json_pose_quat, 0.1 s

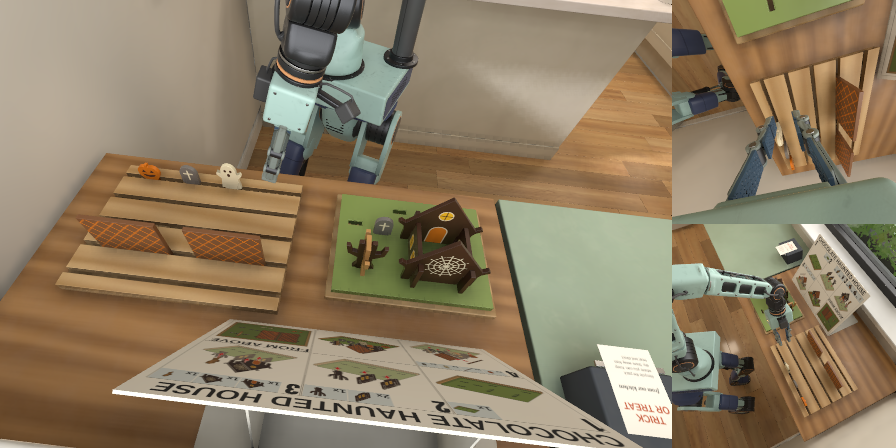R 424 76 118, 9 -25 -96, 93 36 -1, 30. Camera 772 340 545, -54 -21 -81, -45 89 7
{"arm": {"position": [0.424, 0.076, 0.118], "rotation": [0.110, 0.561, 0.817, -0.080], "gripper": 0.030}}

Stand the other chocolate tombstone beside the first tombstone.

{"arm": {"position": [0.433, 0.025, 0.117], "rotation": [0.118, 0.560, 0.815, -0.085]}}
